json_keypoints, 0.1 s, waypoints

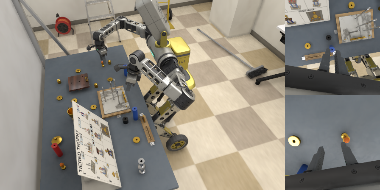R 426 -265 89, 0 0 -100, 27 -96 0, 43. L 335 288 293, 26 -10 -96, -37 -93 0, 13. Base. Camera 451 1104 1106, -16 -67 -73, -96 27 -4
{"right": {"points": [425.6, -265.9, 209.0, 417.3, -235.0, 89.2, 434.0, -295.7, 88.9]}, "left": {"points": [303.4, 299.8, 407.8, 328.5, 272.7, 292.5, 340.6, 303.2, 292.6]}, "base": [0.0, 0.0, 0.000]}

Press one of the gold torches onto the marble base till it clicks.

{"right": {"points": [432.4, -299.6, 209.2, 425.0, -269.0, 89.2, 441.5, -329.7, 89.2]}, "left": {"points": [303.4, 299.7, 407.7, 328.5, 272.7, 292.4, 340.5, 303.2, 292.5]}, "base": [0.5, -0.1, 0.000]}
